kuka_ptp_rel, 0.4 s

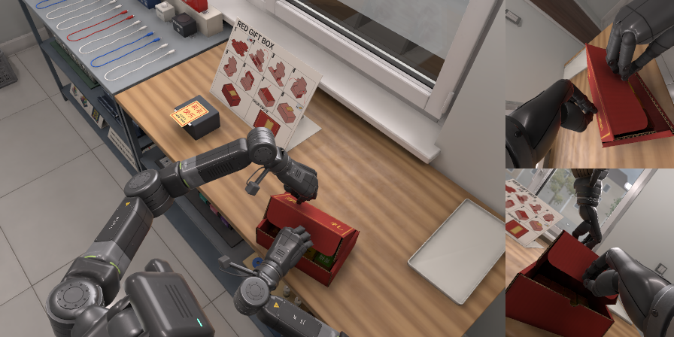R joints 62 17 -81 120 -24 -99 77, 504 8 138, 72 -1 -69, 69 0 72, 0, tips 14 42 123, 22 50 125, 4 52 125, -13 51 121, -28 53 109. L joints 83 24 -59 75 84 -74 -39, 601 55 156, 21 3 -98, -17 98 0, 0, tips 10 -43 119, 21 -46 124, 4 -51 126, -12 -51 122, -28 -53 109. Torso joints 231. Base. Camera -8 -229 1115, 51 37 -78, 58 -81 -1

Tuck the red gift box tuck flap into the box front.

R: PTP_REL {A1 -2.28, A2 -0.09, A3 0.76, A4 1.21, A5 5.03, A6 -2.08, A7 -0.24}
R: SET_middle({middle_x 0.0, middle_y -1.1, middle_z -0.1})
L: PTP_REL {A1 -2.36, A2 3.91, A3 -1.75, A4 8.71, A5 -0.87, A6 2.25, A7 4.75}
